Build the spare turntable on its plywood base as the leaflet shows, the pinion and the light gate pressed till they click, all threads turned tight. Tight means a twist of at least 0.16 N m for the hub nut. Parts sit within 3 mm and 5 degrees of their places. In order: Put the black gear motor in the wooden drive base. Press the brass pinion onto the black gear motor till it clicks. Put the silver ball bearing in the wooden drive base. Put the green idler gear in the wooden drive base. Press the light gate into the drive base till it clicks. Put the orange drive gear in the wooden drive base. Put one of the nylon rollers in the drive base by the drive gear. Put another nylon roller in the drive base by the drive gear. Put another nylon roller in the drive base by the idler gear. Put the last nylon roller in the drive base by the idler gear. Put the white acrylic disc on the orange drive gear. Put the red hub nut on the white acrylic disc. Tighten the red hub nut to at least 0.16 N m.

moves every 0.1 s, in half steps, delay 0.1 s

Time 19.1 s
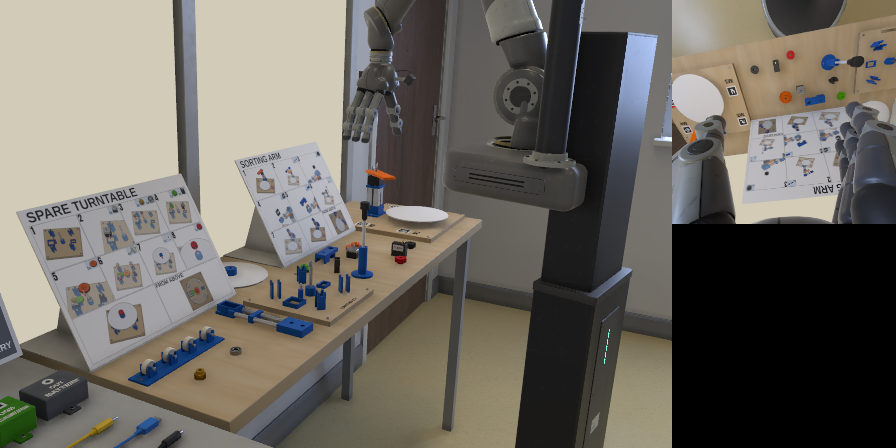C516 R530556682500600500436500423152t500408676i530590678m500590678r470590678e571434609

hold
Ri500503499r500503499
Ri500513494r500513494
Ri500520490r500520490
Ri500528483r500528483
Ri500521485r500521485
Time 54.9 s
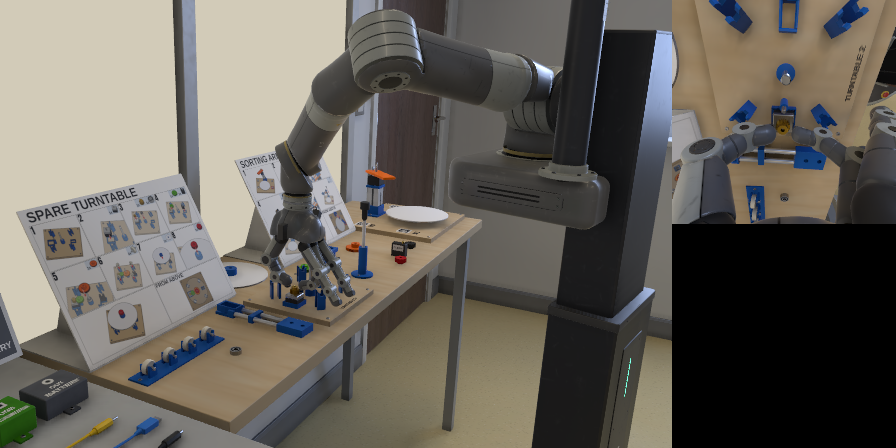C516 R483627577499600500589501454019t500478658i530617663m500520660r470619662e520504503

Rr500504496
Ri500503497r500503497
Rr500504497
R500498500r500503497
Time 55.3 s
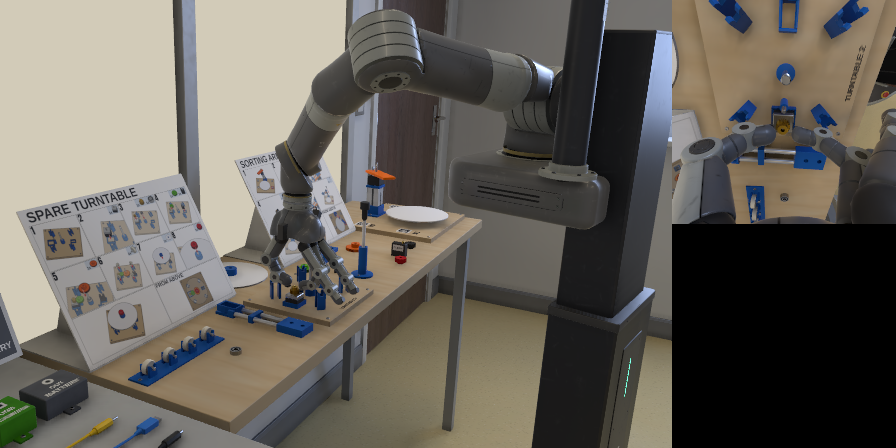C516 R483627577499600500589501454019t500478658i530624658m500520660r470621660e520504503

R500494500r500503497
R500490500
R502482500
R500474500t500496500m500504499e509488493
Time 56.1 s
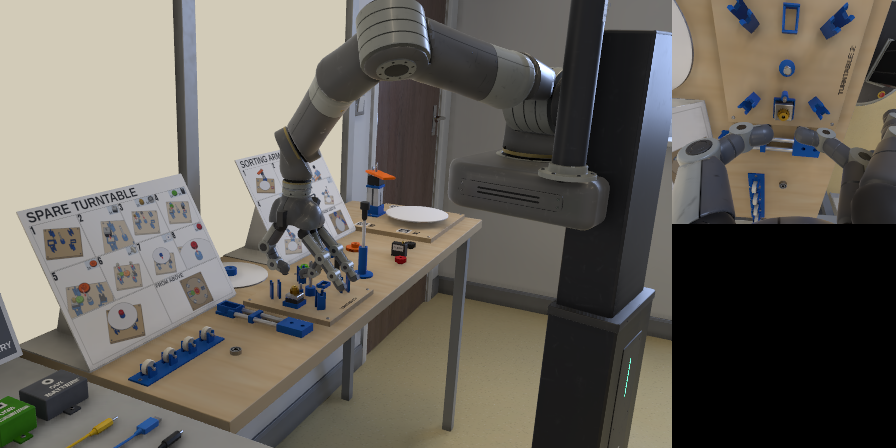C516 R482619575498600500590502456026t500474658i530624657m500524660r470624657e523499501

R463504416500482498500
R458512404500480500500
R455514400500478500500e530518460
R455514400500478500500e527520464
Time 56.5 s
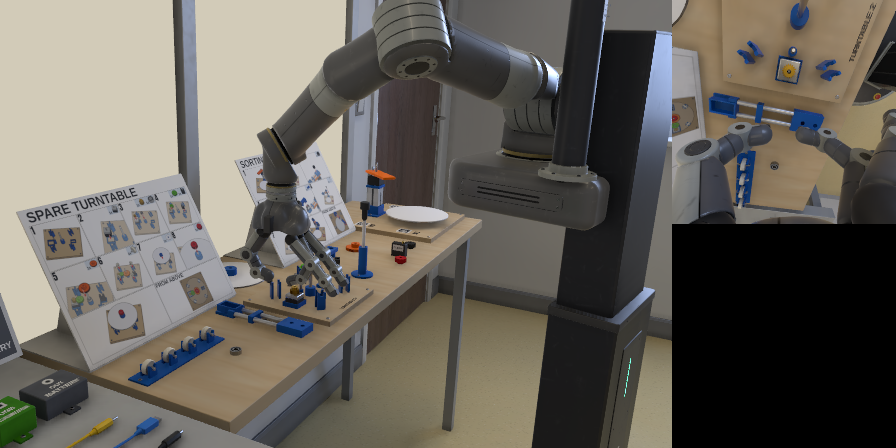C516 R475620558499600500595501469028t500473658i530624657m500525660r470624657e530499493

R455516400500478500500e525522468
R457516400498478500500e520524474
R462516410498478500500
R468518427500478502500
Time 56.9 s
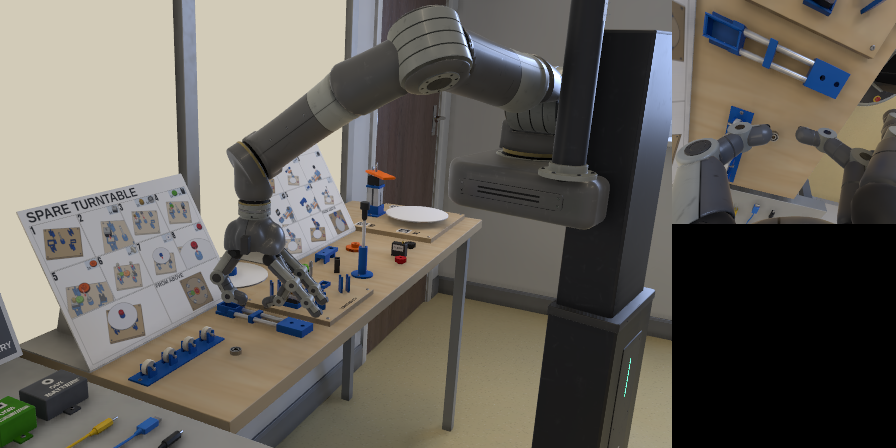C516 R464623533500600500599500488028t500473658i530624657m500525660r470624657e536505485

R476524450500480502500
R485530471498484500500
R493528487498488500500
R498518496
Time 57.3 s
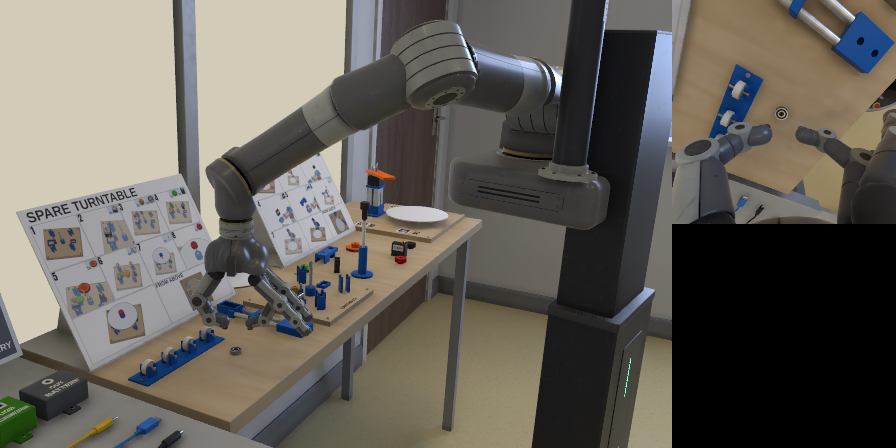C516 R460629523501600500600499502028t500473658i530624657m500525660r470624657e535509485

R500508498500498502500
R500502500500498502500
hold
hold
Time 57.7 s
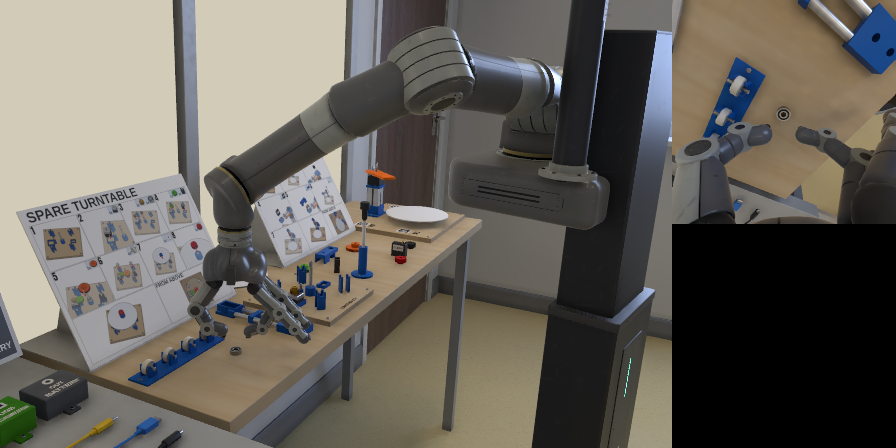C516 R460631522500600500600500504028t500473658i530624657m500525660r470624657e535510485

hold
R499506506
R499514510
R499522510
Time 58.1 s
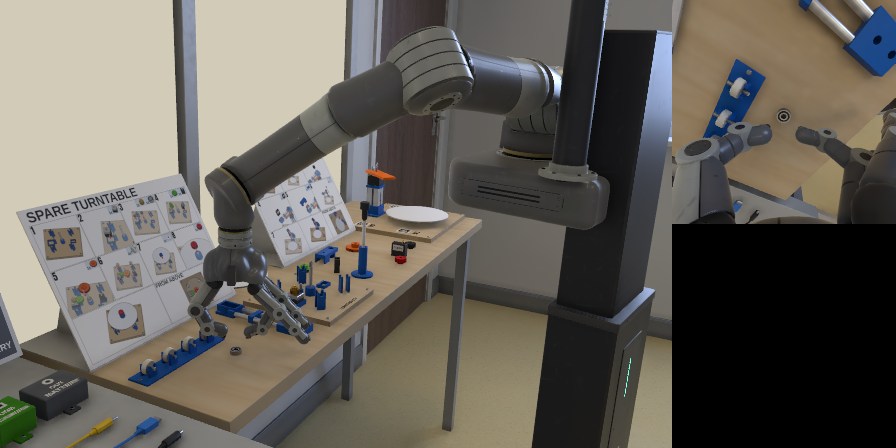C516 R460632523500600500600500504028t500473658i530624657m500525660r470624657e535510485

R499526508
R501526506
R500522502
R500514500
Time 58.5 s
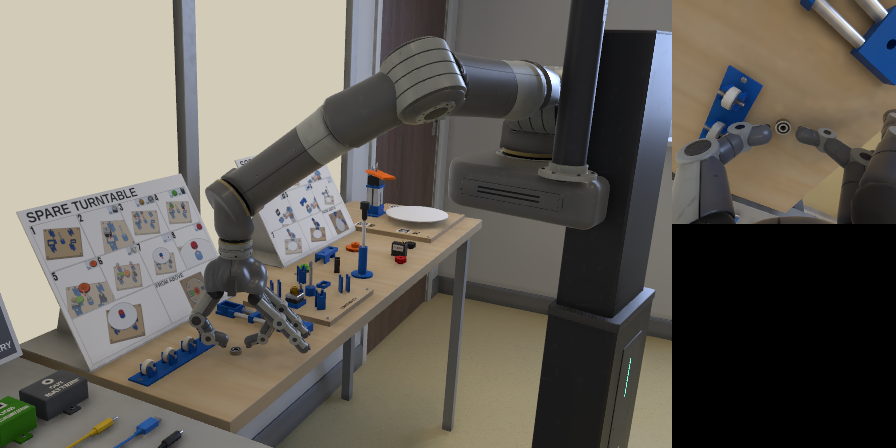C516 R460637525500600500600500504028t500473658i530624657m500525660r470624657e533514486

R500508500
hold
hold
Rt500505500m500496500
Rm500495500
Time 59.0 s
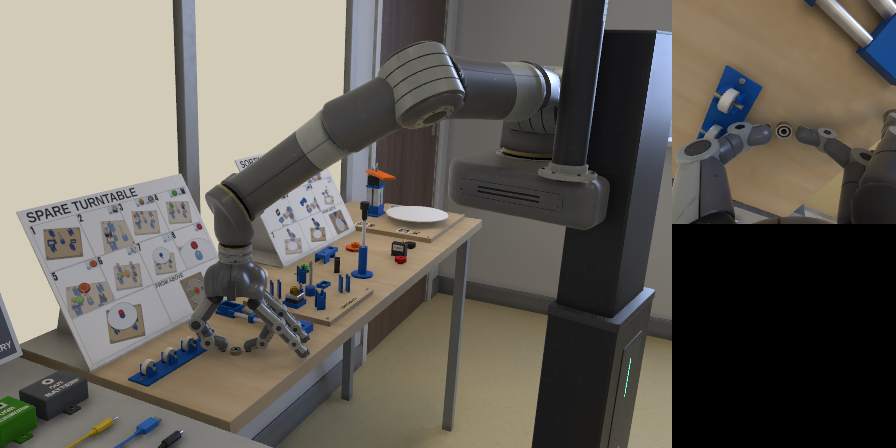C516 R459639525500600500600500504028t500473658i530624657m500525660r470624657e532515486

Rt500505500m500495500
Rt500503500m500495500
Rt500503500m500495500
Rt500503500m500495500
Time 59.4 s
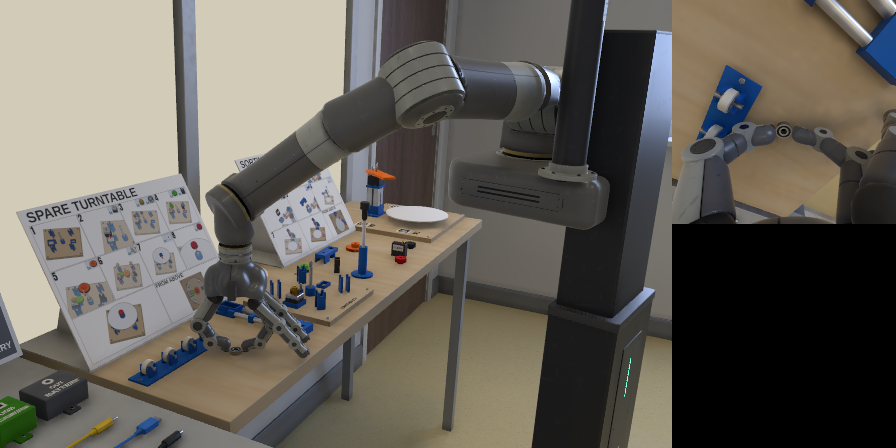C516 R459639525500600500600500504017t500478658i530624657m500518660r470624657e532515486

Rt500503500m500495500
Rt500500499i500499501m500498498r500499501
R500502500t500502498i500495504m500495497r500493505
Ri500493506r500493506
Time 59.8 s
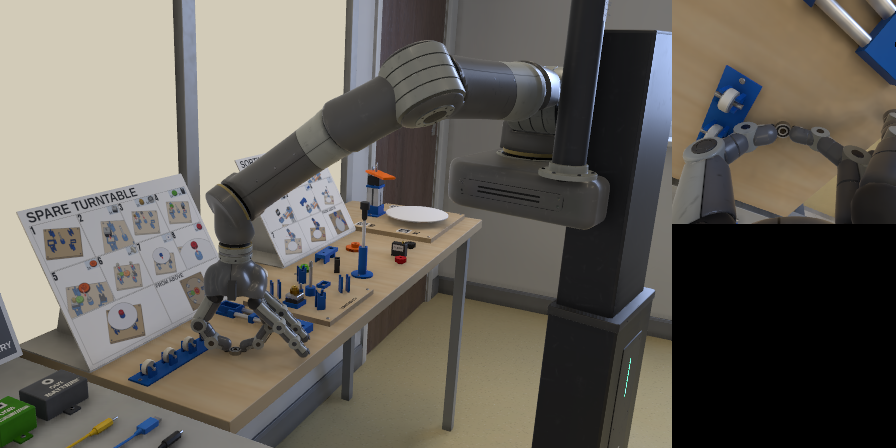C516 R459639525499600500600501504014t500479658i530624657m500516660r470624658e532515486

Rt500503498i500492506m500495498r500492506
Ri500492506r500492506
Ri500492506r500492506
Ri500492505r500492505
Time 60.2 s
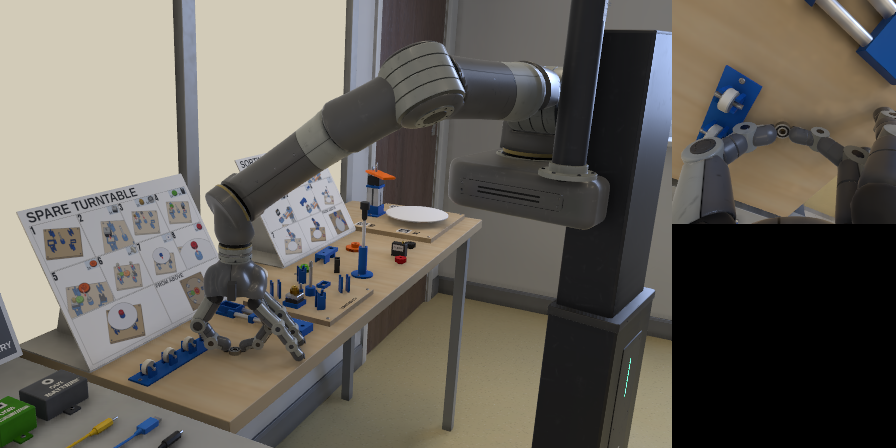C516 R459639525500600500600500504014t500479658i530614665m500516660r470614665e532515486

Ri500492505r500492505
Ri500492505r500492505
R498498500i500493504r500492505
R498492500
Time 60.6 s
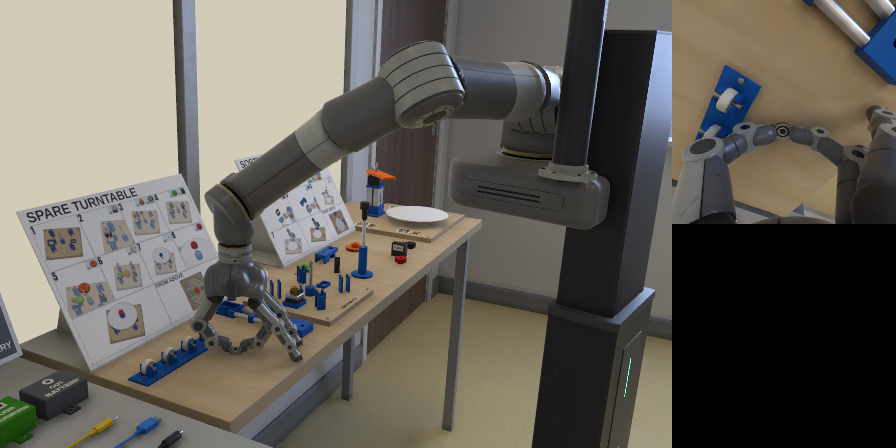C516 R460639525501600500600499504014t500479658i530609668m500516660r470610668e532515487

R500484500i500493504r500492505
R500474502
R501464506500502502500i500496503r500496502e509482495
R507456513500506500500
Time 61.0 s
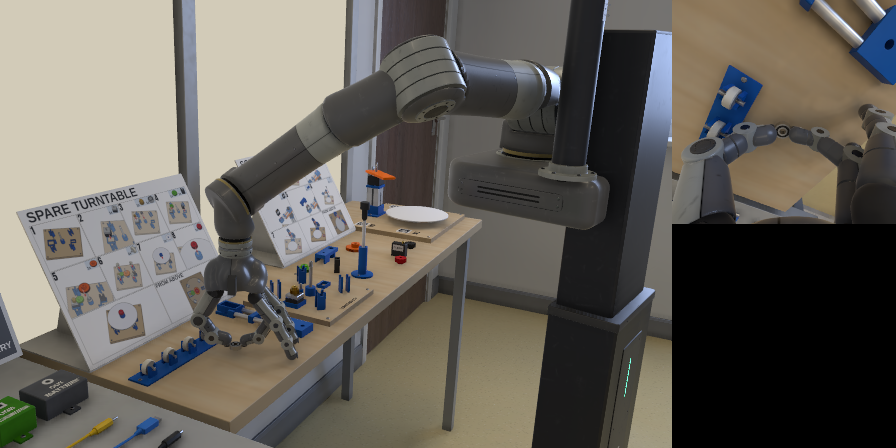C516 R459634525500600500600500504014t500479658i530602672m500516660r470601673e534511486

R517456534500512500500
R525456556500514500500
R537464580500516500500
R546470594500516498500
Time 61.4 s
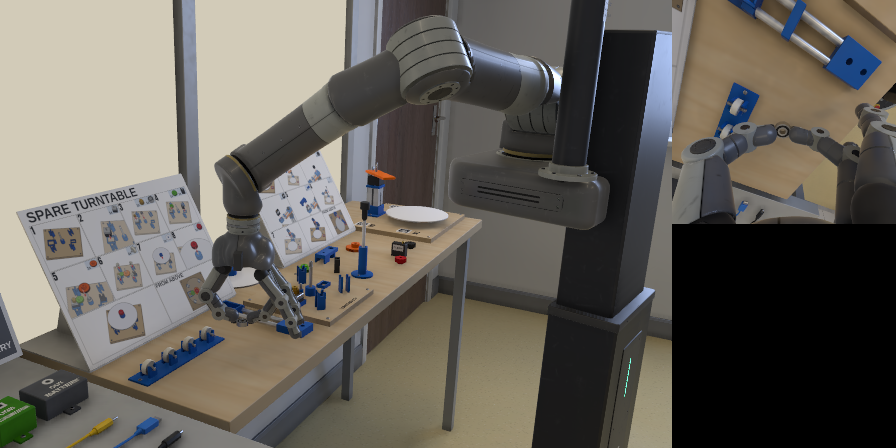C516 R464625534499600500600501495014t500479658i530600674m500516660r470600674e534503487

R551472605500518498500e479470530
R551470607500520498500e477472534
R551470607500520498500e475474538
R551470605500520500500e472474544
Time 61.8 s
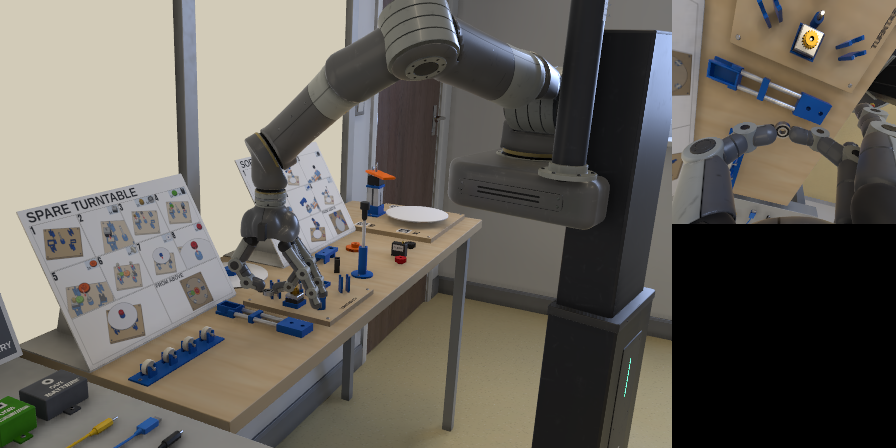C516 R473619554499600500598501482014t500479658i530600674m500516660r470600674e530498493

R551470607500520500500e469476549
R551472603500520498500e469480551
R546476592500518498500
R537482578500518500500
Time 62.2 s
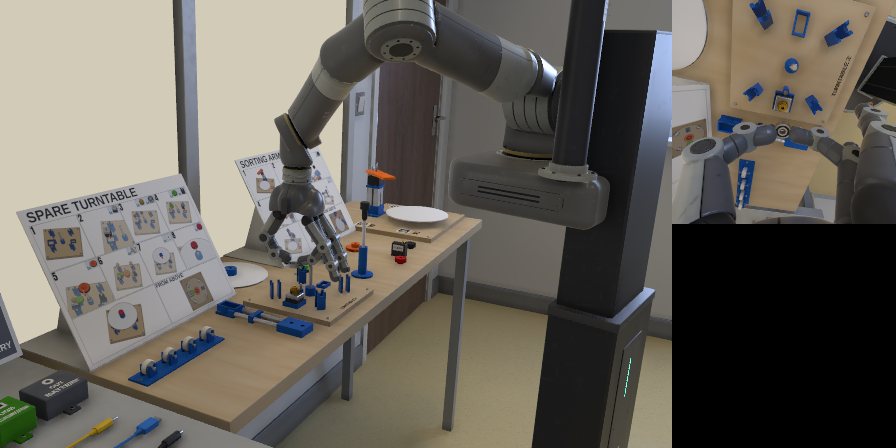C516 R484613578499600499595500468014t500479658i530600674m500516660r470600674e524492503

R529496559500516498500
R520510544502514498500
R512516525502510500500
R505514509500506500500
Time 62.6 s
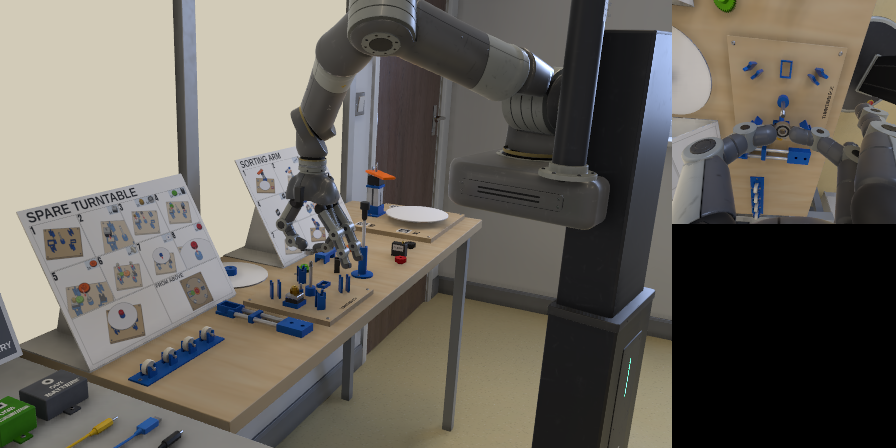C516 R491612592500600499590500456014t500479658i530600674m500516660r470600674e518491512

hold
R500502500
hold
hold
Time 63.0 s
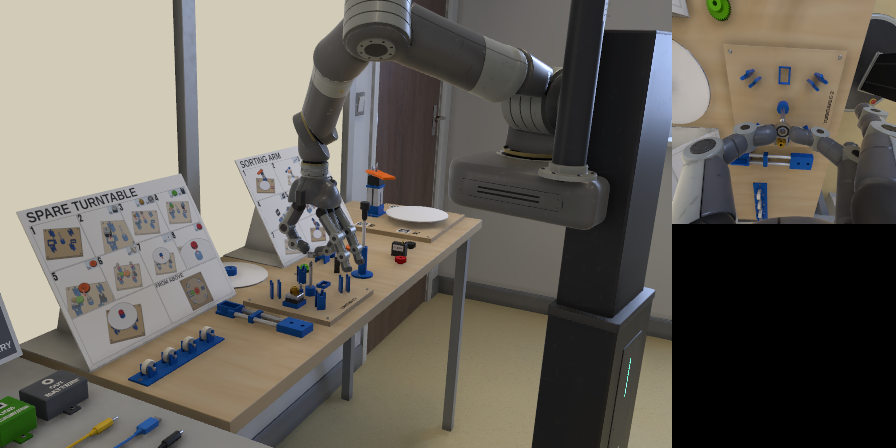C516 R491614593500600499589500454014t500479658i530600674m500516660r470600674e517493513

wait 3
R500502500
R500506500
R500510500500502498500
R500510500
R500510500
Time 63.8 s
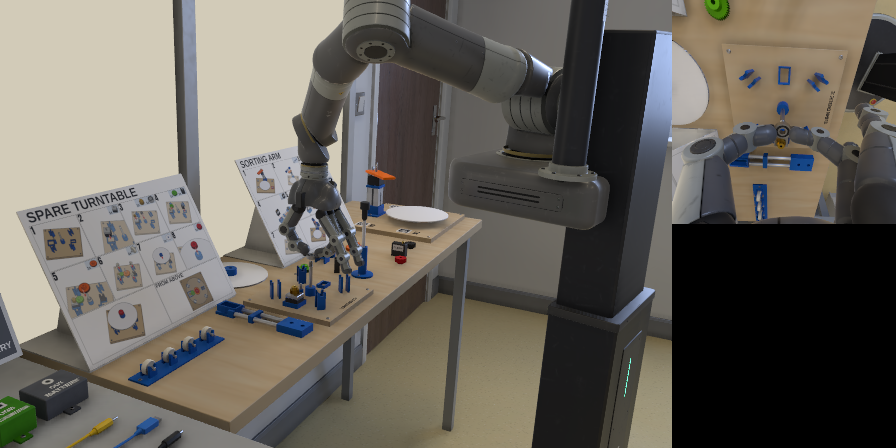C516 R492615593501600500588499453014t500479658i530600674m500516660r470600674e517494513

R500510500
R500512500
R500512500
R500510500
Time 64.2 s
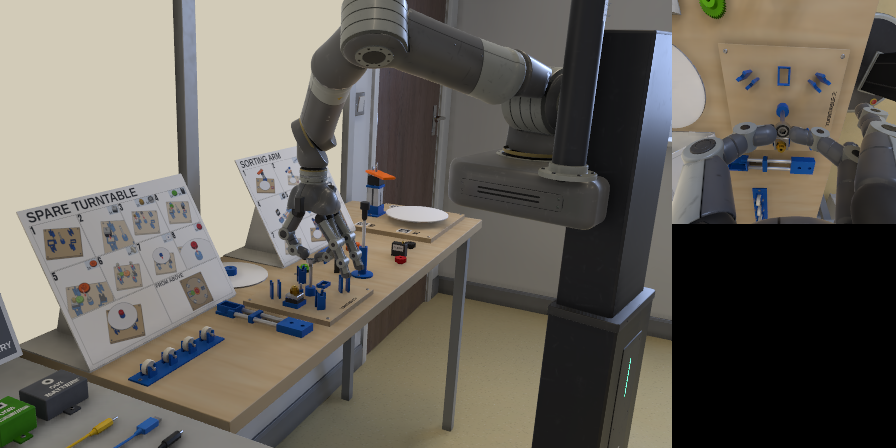C516 R491617593501600500588499453014t500479658i530600674m500516660r470600674e516496513

R500510502
R500512502
R502512500
R502512500
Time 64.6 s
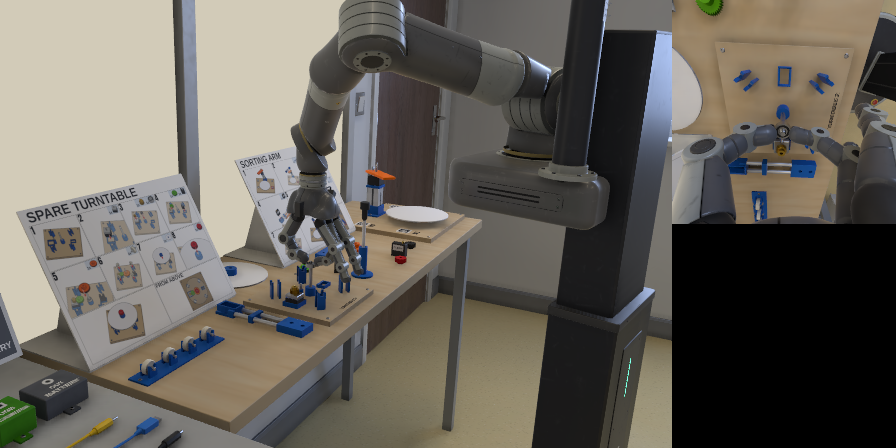C516 R491620593501600500588499453014t500479658i530600674m500516660r470600674e515498514

R500512502
R500510500
R500510500
R500510500
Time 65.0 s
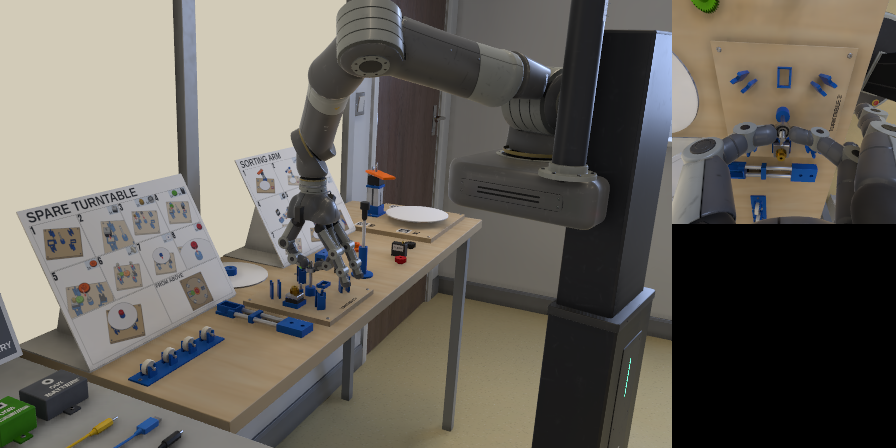C516 R491623593501600500588499453014t500479658i530600674m500516660r470600674e515500514

R500512500
R500512500e499512494
R500510500e498514496
R500510500
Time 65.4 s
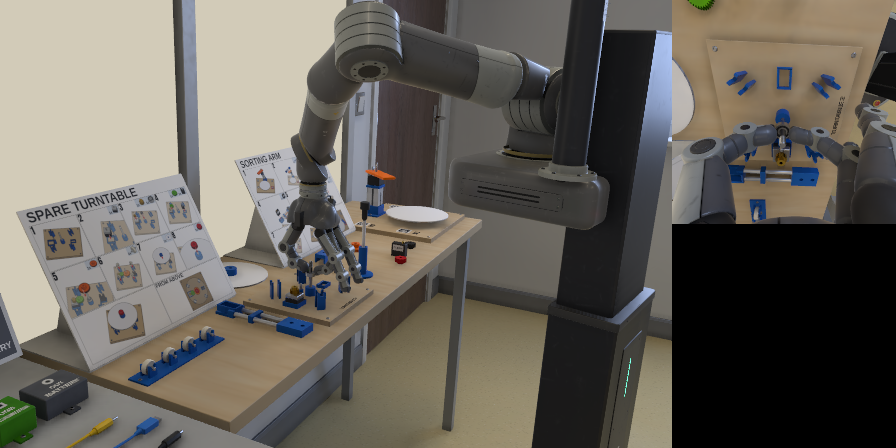C516 R491625593501600500588499453014t500479658i530600674m500516660r470600674e514501514

R500512500
R500512502
R500510500
R500510500
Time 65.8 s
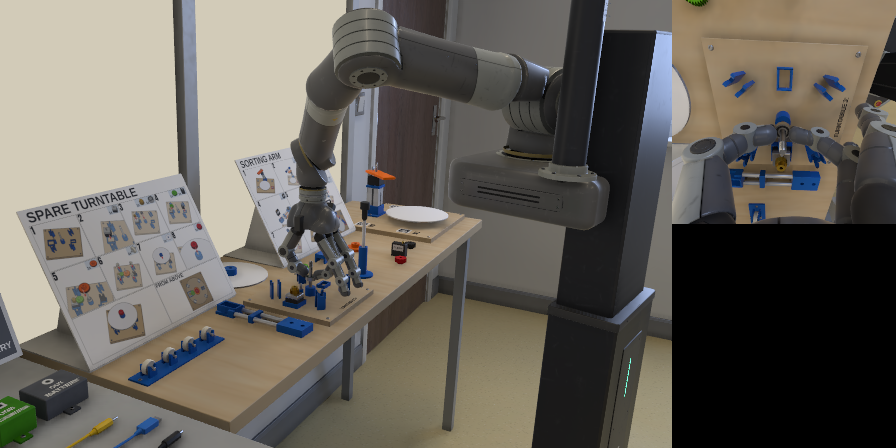C516 R491628593501600499588499453014t500479658i530600674m500516660r470600674e513504514

R500512500
R500512500
R500510500
R500510500
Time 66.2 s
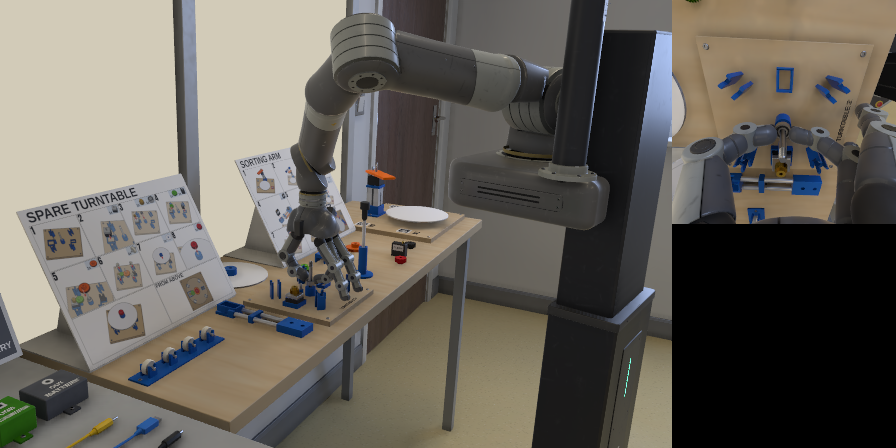C516 R491630593501600500588499453014t500479658i530600674m500516660r470600674e513506514

R500510500
hold
hold
R500502502t500502499m500497499
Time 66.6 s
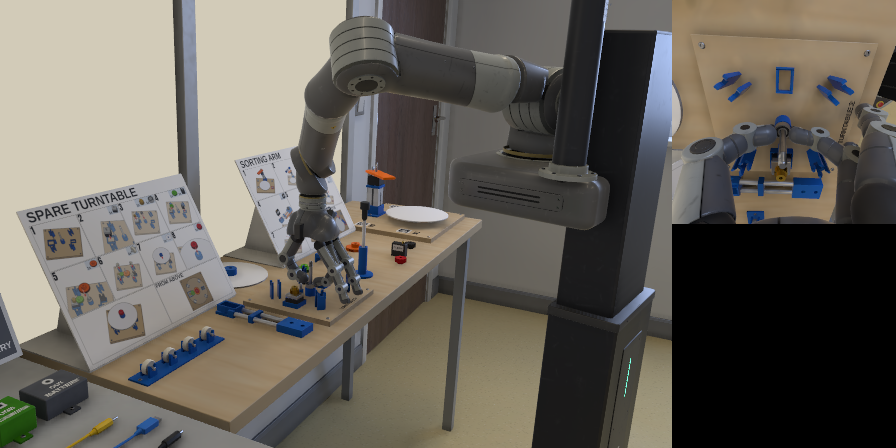C516 R491631593501600499588499453014t500479658i530600674m500516660r470600674e513506515

Rt500501500m500499500
R500500502t500499500m500501500
Rt500497500m500503500
Rt500495500m500504500
Rt500496500i500502499m500505500r500502499
R502496500t500498500i500513492m500504500r500513492
R502490500i500516490r500516490
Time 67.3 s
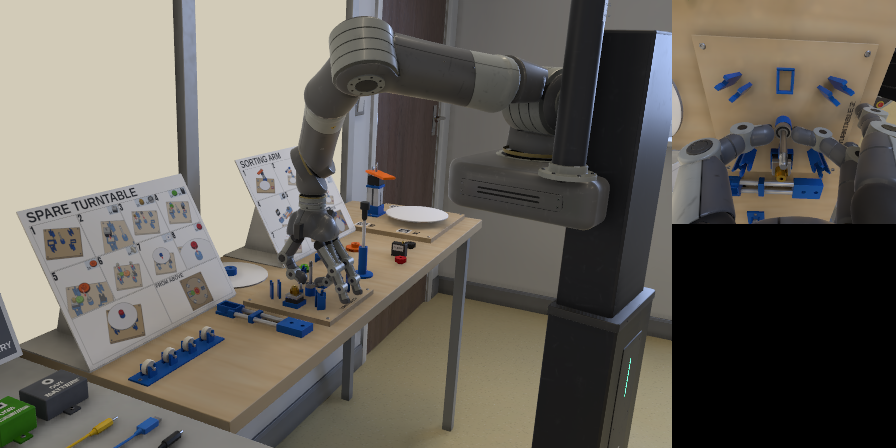C516 R491631593501600500588499453022t500475658i530601673m500521660r470601673e513506515

R500482500i500516489r500516489
R500474500i500512490r500512491
R500464498i500509493m500501500r500509493
R500456498r500506495
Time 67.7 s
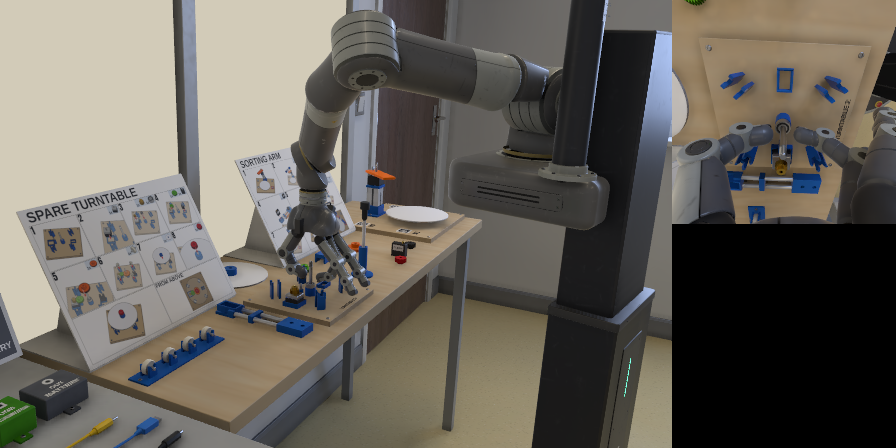C516 R491628593501600500588499453025t500475657i530618662m500522660r470618662e513503514

R500448500i500503498r500504497
R500446502e515466491
R500464502
hold
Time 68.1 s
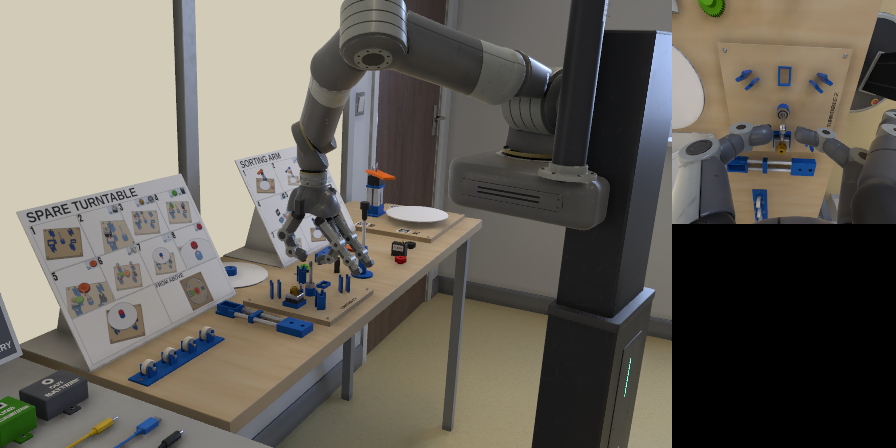C516 R491616593500600500588500453025t500475658i530624657m500523660r470625657e517495513

R500500500
hold
R500496500500498500500t500501500
R500478500500494500500
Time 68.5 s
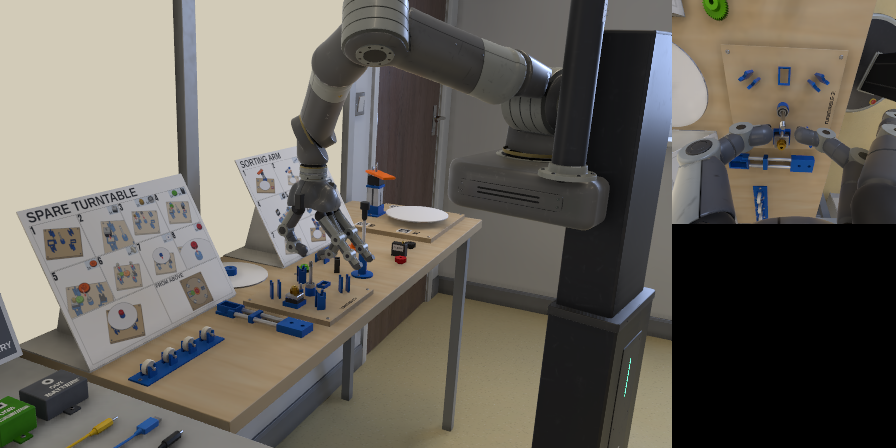C516 R491615593501600500588499453025t500475658i530624657m500523660r470625657e517495513

R500458500500486500500
R500444500500470500500
R500434502500454500500
R500430502500444498500
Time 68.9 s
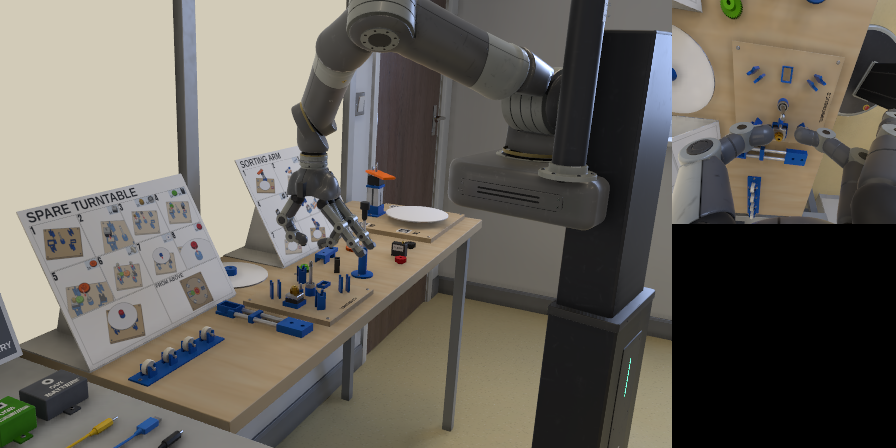C516 R491605593500600500595500470025t500475658i530624657m500523660r470625657e521483514

R500428504500438498500
R498428504500432498500
R497428506500426498500
R497428508500422496500
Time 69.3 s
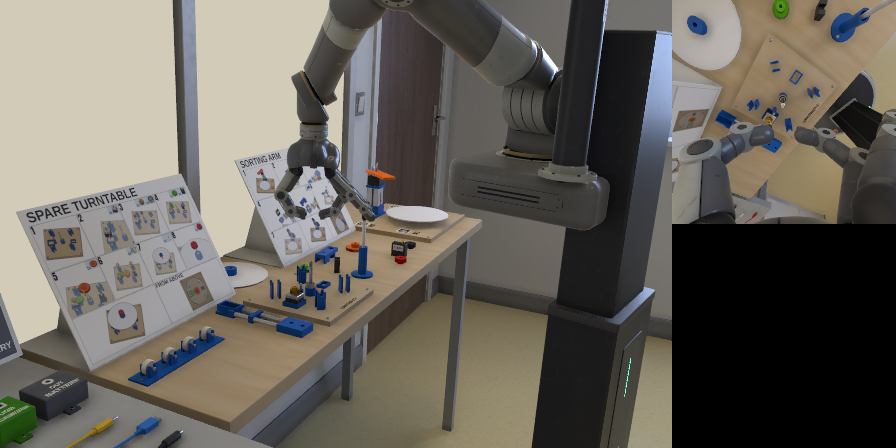C516 R491589594501600501598499520025t500475658i530624657m500523660r470625657e530466519

R495428512500418496500e541434532
R490432519500414498500e539440540
R487444529500410498500
R486478543502408498500
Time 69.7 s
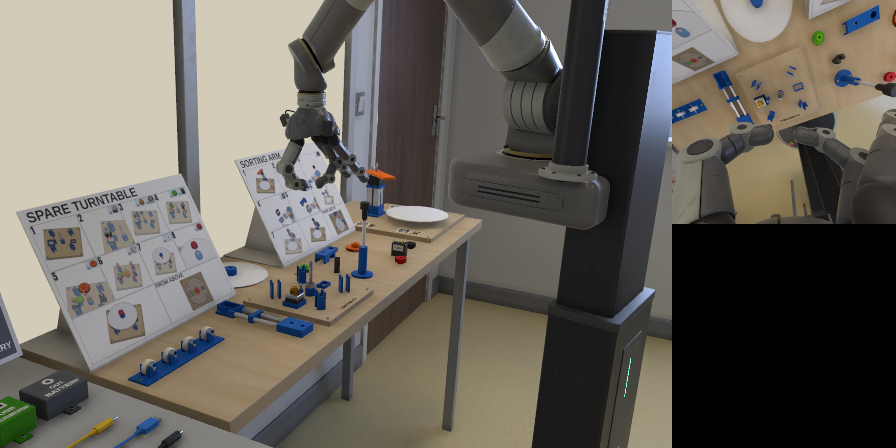C516 R489574597502600502566497575025t500475658i530624657m500523660r470625657e539453528

R485512557502408498500
R489536557502408500500
R497548554502406500500
R504554547502406502500
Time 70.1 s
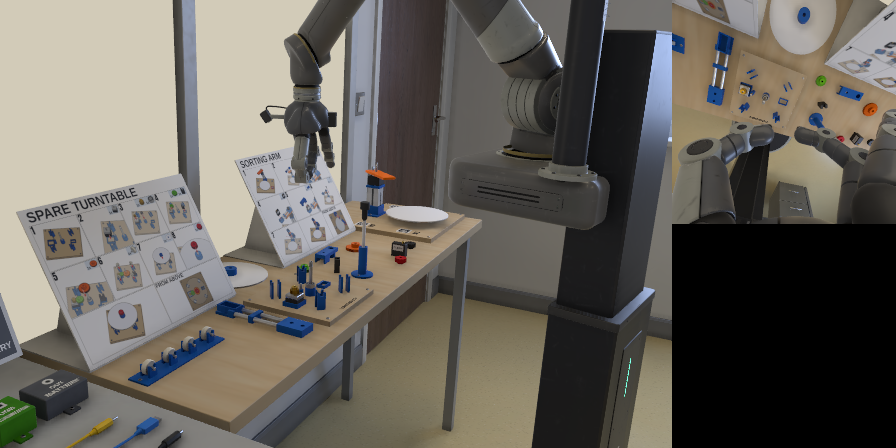C516 R487576607501600504509496600025t500475658i530624657m500523660r470625657e537450541

R504558545502408502500e487504573
R504560543502408502500e487508575
R504560543502410502500e491510582
R506560543502414504500e492514586
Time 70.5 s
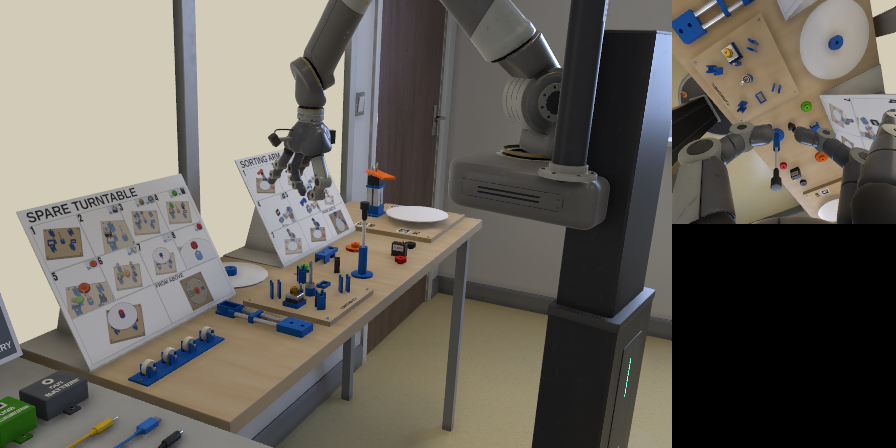C516 R487588617497600504440495580025t500475658i530624657m500523660r470625657e533451558

R506560543502418504500e494520590
R502558544502422502500
R500558546500424502500
R496558546500430502500
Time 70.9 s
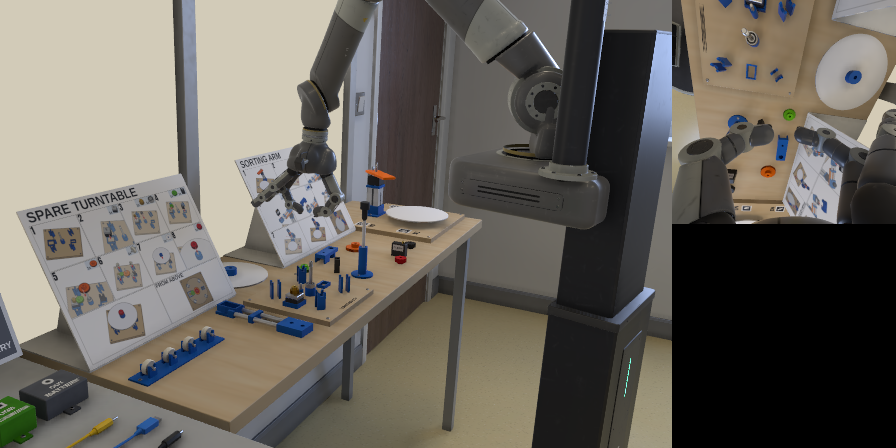C516 R487603628493600502402493520025t500475658i530624657m500523660r470625657e531458583

R492556547500438504500
R490560539498444504500
R493562532500452502500
R496560522500468502500
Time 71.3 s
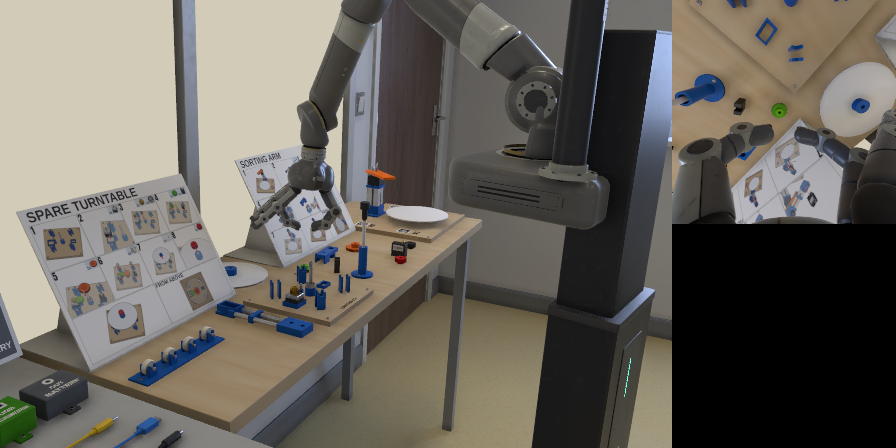C516 R485616638492600497404492473025t500475658i530624657m500523660r470625657e530468599

R497552512500484502500
R499542506
R500532502
R500522500
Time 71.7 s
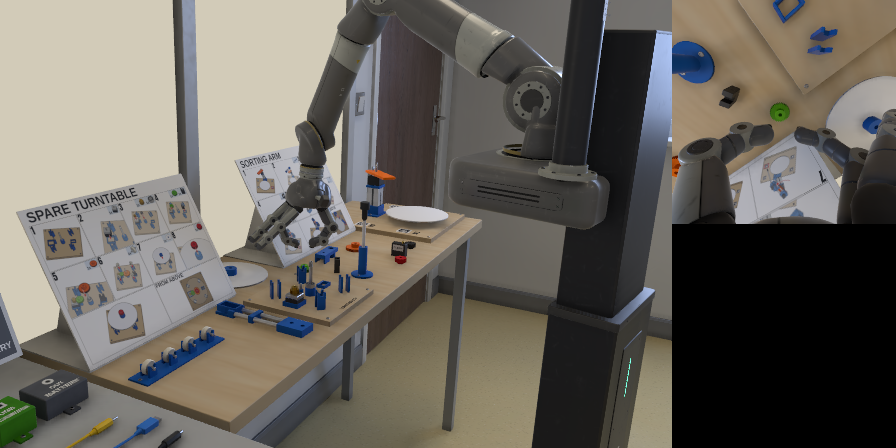C516 R484626641492600496408491462025t500475658i530624657m500523660r470625657e529474604

R500512500
R500506500
hold
hold
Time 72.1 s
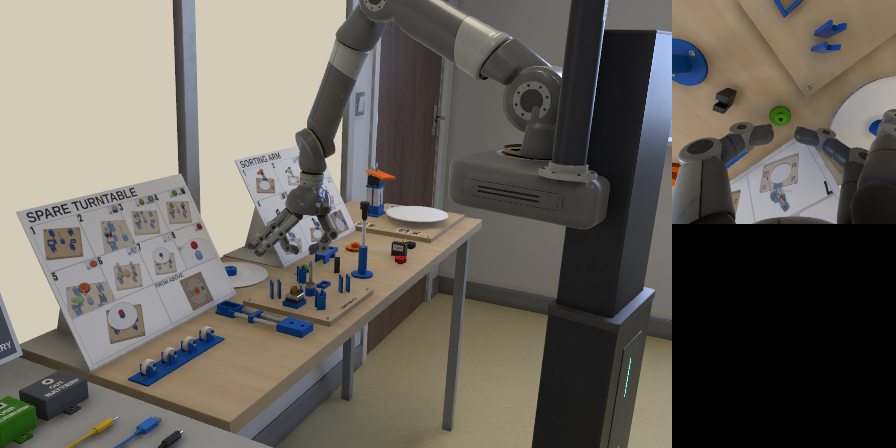C516 R484629640492600496408491462025t500475658i530624657m500523660r470625657e528477606

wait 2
R502508500
R502516500
R500522500
R500526500
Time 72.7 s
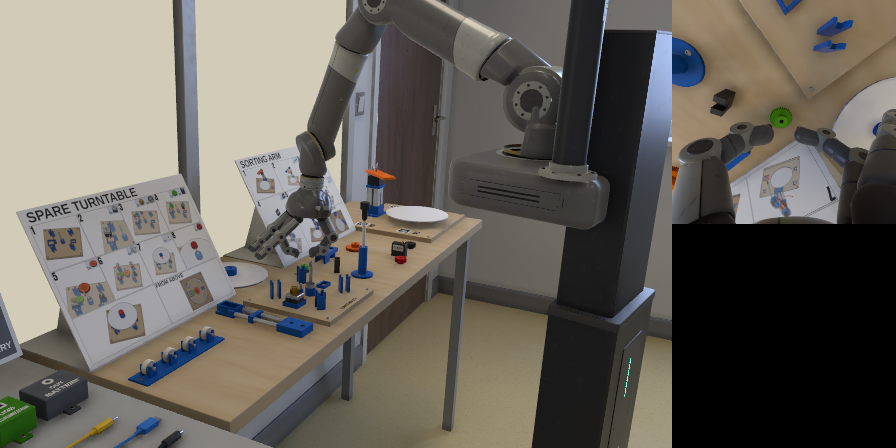C516 R484632641492600496408491462025t500475658i530624657m500523660r470625657e527479607

R502526500
R500520500
R500512500e492510497
R500508500
